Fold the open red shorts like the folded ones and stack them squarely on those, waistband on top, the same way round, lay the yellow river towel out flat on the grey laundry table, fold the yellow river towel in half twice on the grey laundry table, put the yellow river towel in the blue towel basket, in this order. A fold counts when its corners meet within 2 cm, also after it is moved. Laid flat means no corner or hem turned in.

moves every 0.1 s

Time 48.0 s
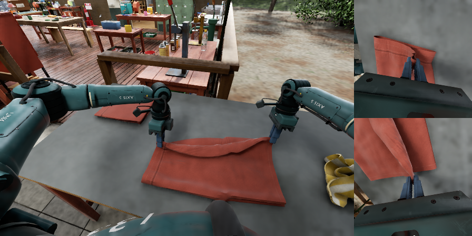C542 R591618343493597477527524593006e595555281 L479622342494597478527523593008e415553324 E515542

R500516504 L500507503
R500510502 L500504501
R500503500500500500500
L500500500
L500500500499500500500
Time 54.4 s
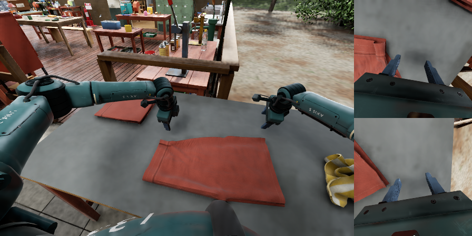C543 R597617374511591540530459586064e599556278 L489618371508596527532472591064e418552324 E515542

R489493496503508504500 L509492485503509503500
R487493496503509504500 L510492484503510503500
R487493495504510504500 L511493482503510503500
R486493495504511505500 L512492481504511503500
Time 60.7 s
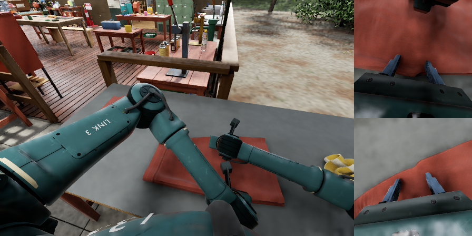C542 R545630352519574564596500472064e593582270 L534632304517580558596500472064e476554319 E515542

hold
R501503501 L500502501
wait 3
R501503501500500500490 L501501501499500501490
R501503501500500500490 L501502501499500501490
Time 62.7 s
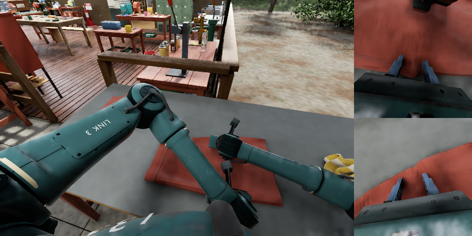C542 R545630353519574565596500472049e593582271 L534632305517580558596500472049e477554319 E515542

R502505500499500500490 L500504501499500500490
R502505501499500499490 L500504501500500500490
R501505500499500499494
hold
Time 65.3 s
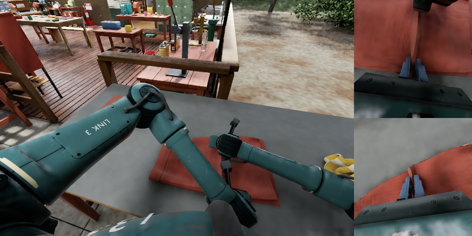C542 R545630353519574565596500472009e593582271 L534632305517580558596500471014e476554319 E515542

R502507500499500500495 L501504501499500500493
L500504500499500500493
L500504500499500500494
L500505500499500500494
R502506499 L500505500499500501494
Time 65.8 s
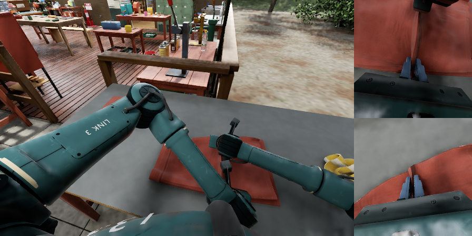C542 R545630353519573565596500472008e593582271 L534632305517580558596500472012e476554319 E515542

hold
R502507500
L500504500
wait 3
R501503500 L500500500
R501498500 L500496500
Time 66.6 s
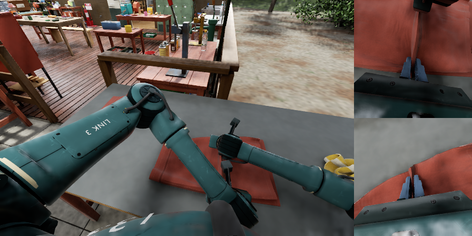C542 R545630353519574565596500472008e593582270 L534632305517580558596501472011e476554319 E515542

R501493500 L500491501
R501487501 L500487500
R501485501 L500484500
R501484501 L500484500
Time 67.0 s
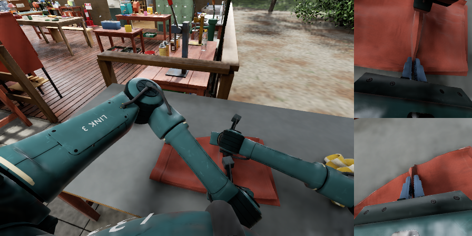C542 R545625353519574564596500472007e594580271 L534627305516580557596501472008e476550320 E515542

R500483501 L500483500
R499482501 L500483500
R500484501 L500484500
R500486501 L500486500
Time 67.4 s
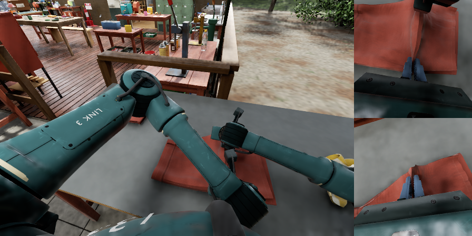C542 R545619353519574564596500472007e595577272 L534620305516580557596500472008e475546320 E515542

R500487501 L500488499
R500490500 L500490500
R500494500 L500494500
hold
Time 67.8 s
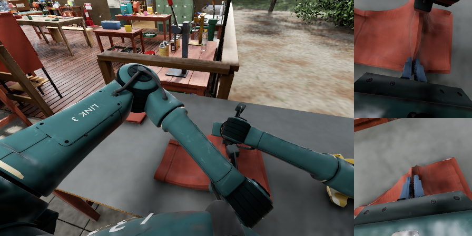C542 R545614353519574564596500472007e596575272 L534616305516580557596500472008e474543321 E515542

hold
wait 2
R500496500 L500495499
R500490500 L500490499
R501485500 L500485500
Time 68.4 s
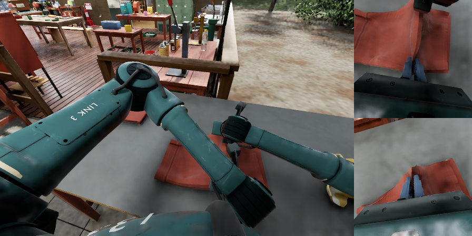C543 R545613353519574564596500472007e596575273 L534614305516580557596500472008e474542321 E515542

R501483500 L500484500
R501482501500501500500 L500481499500501499500
R500480501 L500480499
R500478500e502486505 L499478499
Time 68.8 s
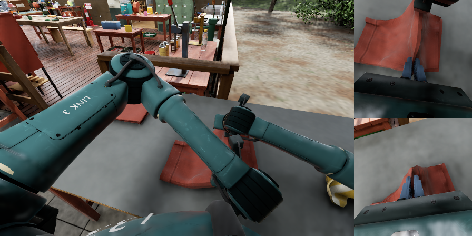C542 R546606353519574564596500471007e596572274 L534607305518580557596500471008e472538321 E515542

R501477500500500500500e503486504 L499477500
R502476501 L500476500
R501476501 L500476500
R501476502 L500476500
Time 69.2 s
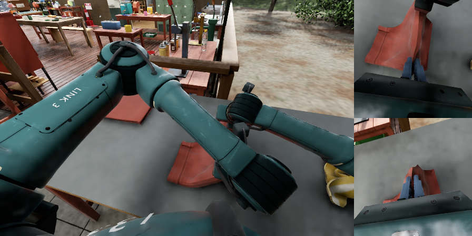C542 R546596353519574564596500471007e597566276 L534597305518580557596500471008e470532322 E515542

R501477503 L500477501
R502478504500500500500 L501478503
R502479506 L502479504
R502481506 L502481505
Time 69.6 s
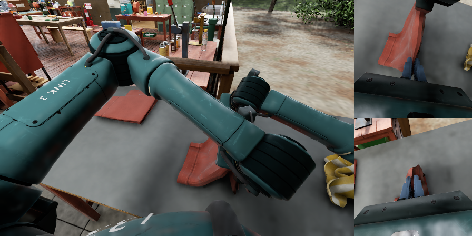C542 R547586354519575564596500471007e597562278 L534588306518580557596500471008e468527322 E515542

R502483506 L501483505
R502486505 L501485504
R502488505 L501488503
R502493503 L501493502
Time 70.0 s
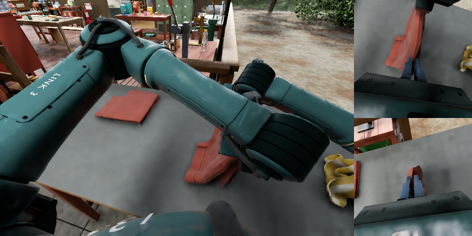C542 R547579356519575564596500472007e596559279 L535580308517580557596500471008e467524321 E515542

L500497501
hold
hold
hold
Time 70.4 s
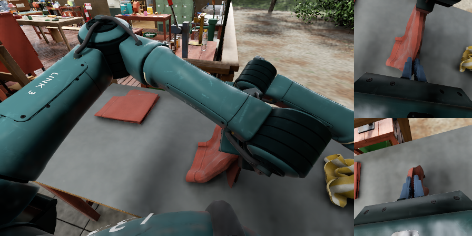C543 R548579356519574564596500472007e596558279 L535579308517580557596500471008e466523321 E515542

hold
hold
hold
hold
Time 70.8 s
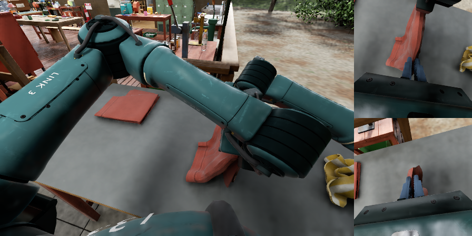C542 R548579356519574564596500471007e596559279 L535580308517580557596500471008e466523321 E515542

hold
hold
hold
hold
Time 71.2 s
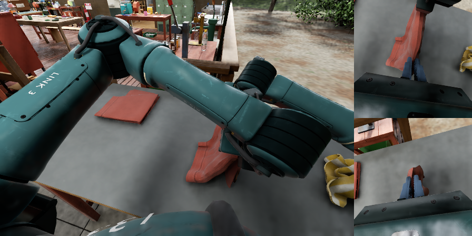C542 R548579356519574564596500471007e596559279 L535580308517580557596500471008e466523321 E515542

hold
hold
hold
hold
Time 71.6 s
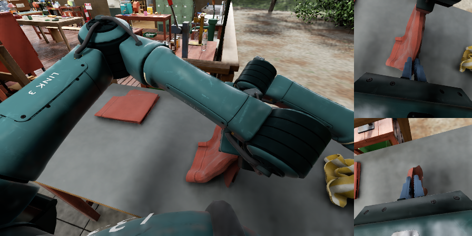C542 R548579356519574564596500471007e596559279 L535580308517580557596500471008e466523321 E515542

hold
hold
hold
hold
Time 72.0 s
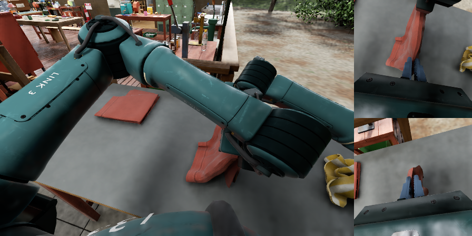C542 R548579356519574564596500471007e596559279 L535580308517580557596500471008e466523321 E515542

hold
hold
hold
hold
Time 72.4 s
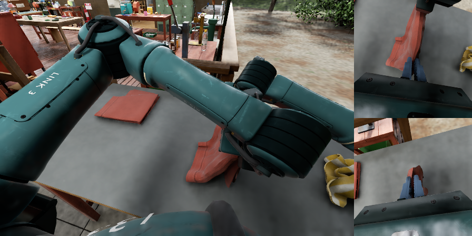C542 R548579356519574564596500471007e596559279 L535580308517580557596500471008e466523321 E515542

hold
R501493502500501501500 L500493500501501501500
R503487503 L500486502
R504481504501501501500 L500481503500502501500
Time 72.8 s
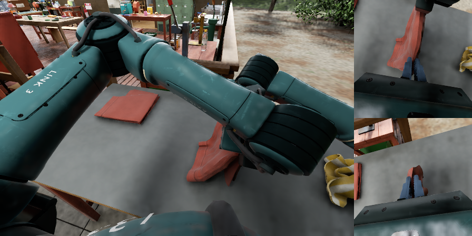C543 R548576356519575563596501471007e596557280 L535577309517580558596501471008e466522321 E515542

R505480504501502501500 L499478504500502501500
R505478506501502502500 L499477506501503502500
R505478507501502502500 L499476507501503502500
R504478509501503502500 L498477510500503502500
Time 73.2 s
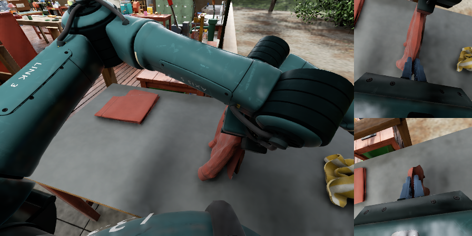C542 R550568358519575564595503468007e596553281 L535568312517579558594503467008e463517321 E515542

R503479510502503502500 L498479511500503502500
R501480511502504502500 L497482513502504503500
R501484511502506503500 L496483515503506504500
R499485513503507504500 L493485518502508505500
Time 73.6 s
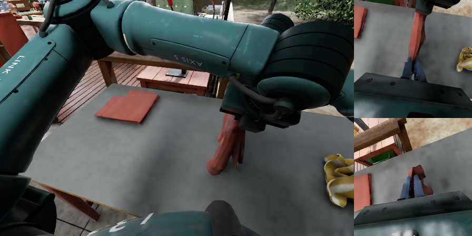C542 R551560363520574564592507462007e593549283 L533560317518579559592508462008e458514321 E515542

R499486515503508505500 L491486520502508505500
R498487516503508505500 L489487521503508505500
R499488517503508505500 L487488522503507505500
R498490517503507504500 L486490522502507504500
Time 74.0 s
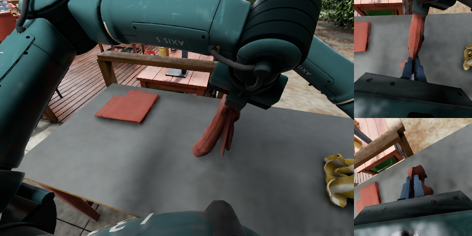C542 R551554370522573564586516452007e588546287 L529555326518578559586516452008e450512322 E515542

R498492517503506504500 L486493522502507504500
R499494516503506503500 L486495521502506504500
R499496515502506503500 L487496520502505503500
R499498514502505503500 L488497518502505502500
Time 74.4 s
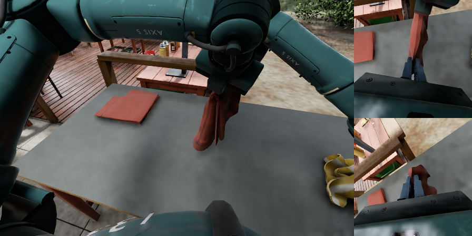C542 R550552376524572565581522445007e582544290 L523552335520578560581522445008e440513323 E515542

R499498512502504503500 L489498515502504502500
L494499509
R500499502
hold
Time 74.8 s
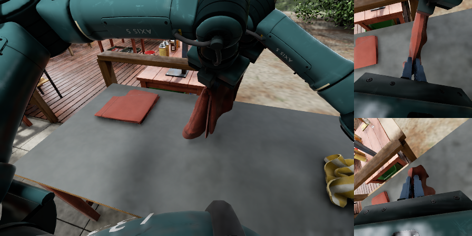C543 R550551380525572565578525443007e580543291 L521552340521577560578524442008e436514323 E515542

hold
hold
hold
hold
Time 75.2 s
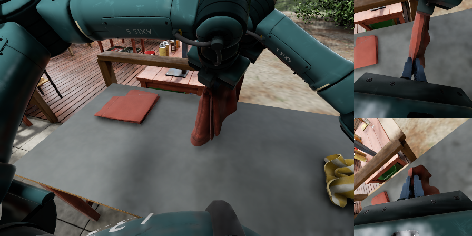C543 R550551380525572565578525443007e579543291 L521552340520577560578524443008e436514323 E515542

hold
B501502502
B502506504
B503511507
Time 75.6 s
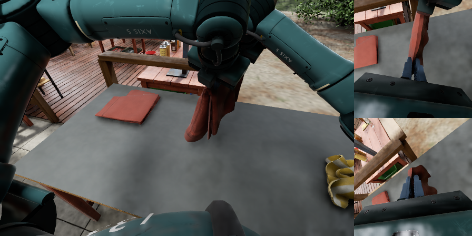C542 R550551380525572565578525443007e579543291 L521552340520577560578524443008e436514323 E515542

B504515511
B506519514
B507523516
B508527518
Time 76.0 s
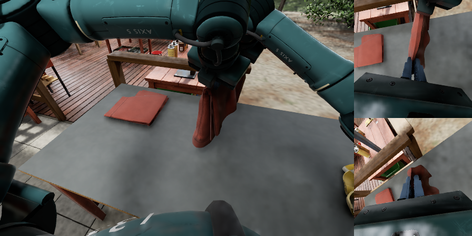C542 R550551380525572565578525443007e579543291 L521552340520577560578524443008e436514323 E515542

B509530521
B510533523
B510535525
B511537526
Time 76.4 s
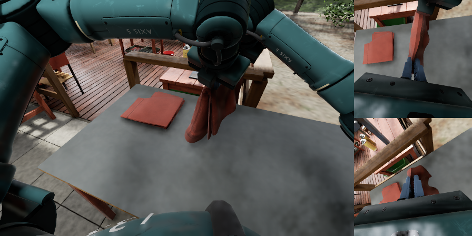C543 R550551380525572565578525443007e579543291 L521552340520577560578524443008e436514323 E515542

L499499499 B511538527
B511539527
B511539527
B512538527
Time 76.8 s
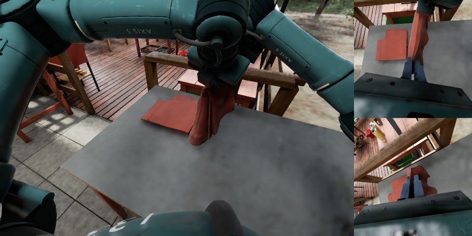C543 R550551380525572565578525443007e579543291 L521552340521577560578524442008e436514323 E515542

B511538527
B511537526
B510535525
B510532523
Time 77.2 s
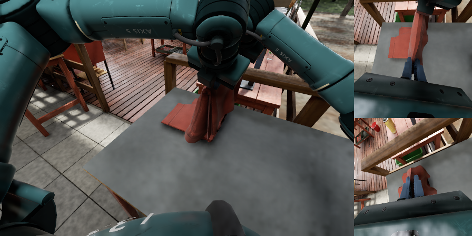C543 R550551380525572565578524443007e580543291 L521552340521577560578524442008e437514323 E515542

L500500499500500501500 B509530521
B508527519
L500499499 B507523516
B506519513
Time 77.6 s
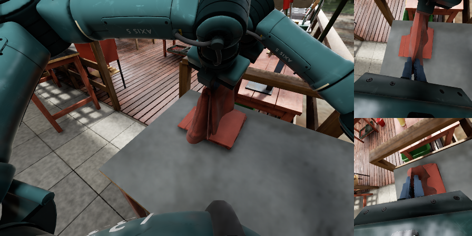C543 R550551380525572565578524443007e580543291 L521552340520577560578524442008e437514323 E515542

B504515511
B503511508
B502506505
hold
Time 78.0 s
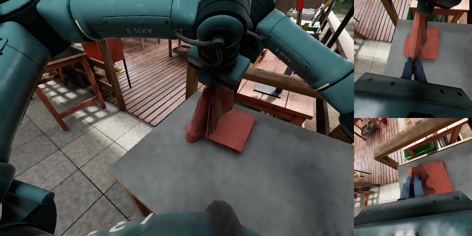C543 R550551380525572565578524443007e580543291 L521552340520577560578524442008e437514323 E515542

hold
hold
hold
hold
